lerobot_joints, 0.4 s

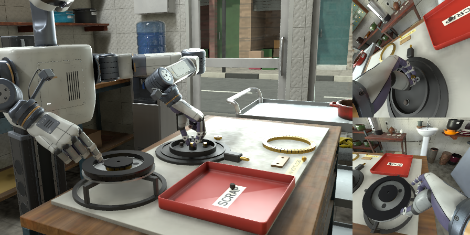R joints 100 72 -102 127 74 -39 72, 488 -159 133, -4 58 -82, 100 7 0, 54, tips 15 -1 125, 15 94 125, 7 44 74, -10 40 67, -21 39 59. L joints 93 58 -100 132 50 -93 105, 474 242 62, 1 0 -100, -87 -50 -1, 5, tips 15 -37 124, 24 -58 125, 5 -56 125, -10 -43 56, -22 -41 51. Torso joints 646. Base. Camera 1190 -592 406, -67 71 -23, 73 68 -3
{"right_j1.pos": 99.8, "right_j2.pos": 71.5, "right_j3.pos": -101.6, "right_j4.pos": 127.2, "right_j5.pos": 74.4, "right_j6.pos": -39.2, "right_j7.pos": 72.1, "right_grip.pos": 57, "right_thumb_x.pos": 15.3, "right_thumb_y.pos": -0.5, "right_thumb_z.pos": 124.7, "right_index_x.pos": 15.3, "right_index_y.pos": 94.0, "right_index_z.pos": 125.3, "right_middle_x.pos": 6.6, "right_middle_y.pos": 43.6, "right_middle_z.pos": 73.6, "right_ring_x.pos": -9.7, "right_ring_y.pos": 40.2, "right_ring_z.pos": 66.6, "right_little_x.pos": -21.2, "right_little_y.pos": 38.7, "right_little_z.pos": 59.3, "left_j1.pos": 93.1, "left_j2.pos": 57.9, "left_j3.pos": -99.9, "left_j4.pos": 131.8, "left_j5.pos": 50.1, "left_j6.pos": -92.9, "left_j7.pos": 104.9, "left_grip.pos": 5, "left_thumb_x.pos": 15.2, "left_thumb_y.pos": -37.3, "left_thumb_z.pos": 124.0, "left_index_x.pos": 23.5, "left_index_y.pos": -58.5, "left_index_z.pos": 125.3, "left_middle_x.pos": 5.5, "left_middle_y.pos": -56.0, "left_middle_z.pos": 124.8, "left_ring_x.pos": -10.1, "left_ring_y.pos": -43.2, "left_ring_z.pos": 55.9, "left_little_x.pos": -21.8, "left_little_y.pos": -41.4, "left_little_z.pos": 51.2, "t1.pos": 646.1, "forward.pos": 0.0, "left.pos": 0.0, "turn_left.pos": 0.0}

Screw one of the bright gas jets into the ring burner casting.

{"right_j1.pos": 99.8, "right_j2.pos": 71.5, "right_j3.pos": -101.5, "right_j4.pos": 127.2, "right_j5.pos": 74.4, "right_j6.pos": -39.3, "right_j7.pos": 72.1, "right_grip.pos": 57, "right_thumb_x.pos": 14.8, "right_thumb_y.pos": -0.7, "right_thumb_z.pos": 124.5, "right_index_x.pos": 15.2, "right_index_y.pos": 94.7, "right_index_z.pos": 125.5, "right_middle_x.pos": 6.6, "right_middle_y.pos": 43.6, "right_middle_z.pos": 73.8, "right_ring_x.pos": -9.8, "right_ring_y.pos": 41.0, "right_ring_z.pos": 66.1, "right_little_x.pos": -21.0, "right_little_y.pos": 38.7, "right_little_z.pos": 59.2, "left_j1.pos": 92.7, "left_j2.pos": 57.9, "left_j3.pos": -100.0, "left_j4.pos": 132.0, "left_j5.pos": 49.8, "left_j6.pos": -92.9, "left_j7.pos": 105.2, "left_grip.pos": 0, "left_thumb_x.pos": 16.9, "left_thumb_y.pos": -54.2, "left_thumb_z.pos": 117.5, "left_index_x.pos": 21.8, "left_index_y.pos": -48.4, "left_index_z.pos": 121.9, "left_middle_x.pos": 5.4, "left_middle_y.pos": -48.5, "left_middle_z.pos": 121.3, "left_ring_x.pos": -10.2, "left_ring_y.pos": -43.5, "left_ring_z.pos": 55.6, "left_little_x.pos": -21.1, "left_little_y.pos": -40.6, "left_little_z.pos": 52.1, "t1.pos": 645.9, "forward.pos": 0.0, "left.pos": 0.0, "turn_left.pos": 0.0}
